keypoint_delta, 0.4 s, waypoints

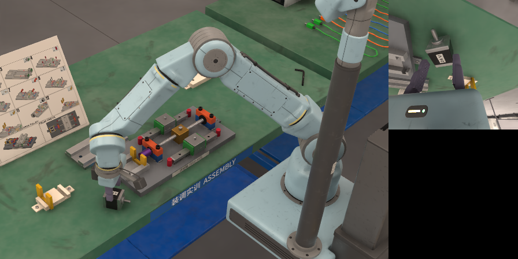R -168 1160 1137, 0 100 0, -23 0 -97, 49. Base. Camera 1217, 3 63 77, 100 -4 0

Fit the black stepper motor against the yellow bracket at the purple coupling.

R500526503500499499500499499 B500500500
